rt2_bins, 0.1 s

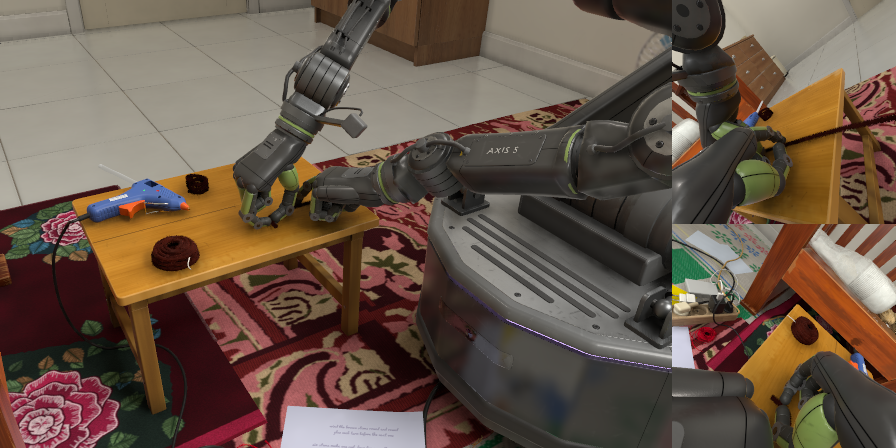R 407 -279 236, 0 -1 -100, 100 9 0, 0, tips 18 36 107, 19 53 108, 6 45 63, -10 43 56, -22 41 51. L 325 -249 227, 19 -29 -94, -49 80 -35, 0, tips 32 -78 95, 29 -110 121, 5 -40 64, -10 -37 59, -22 -37 55. Camera 727 420 711, -45 -72 -52, -85 52 2

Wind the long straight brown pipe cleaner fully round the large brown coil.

0 128 127 128 128 127 148 255 128 128 128 128 128 128 128 128 128 128 128 128 128 128 128 128 128 128 128 128 128 255 128 128 128 127 129 128 128 128 128 128 128 128 128 128 128
